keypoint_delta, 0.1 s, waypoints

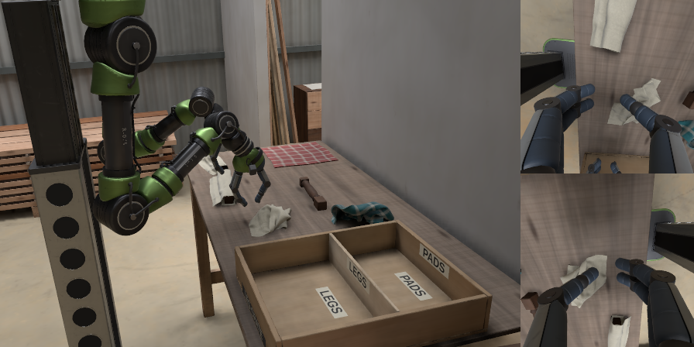R -51 547 1263, 0 100 0, -97 -1 -26, 24, tips 0 -21 145, 12 20 146, -12 20 146. L -124 523 1469, 0 100 0, 97 0 26, 36, tips 0 27 146, 12 -26 147, -12 -26 146. Base. Camera 685, -2 35 94, 100 4 0

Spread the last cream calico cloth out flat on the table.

R505514510496500500504501502t500503499i500498499m500498500 L500500501t500500500i500500500m500500500 B500499500
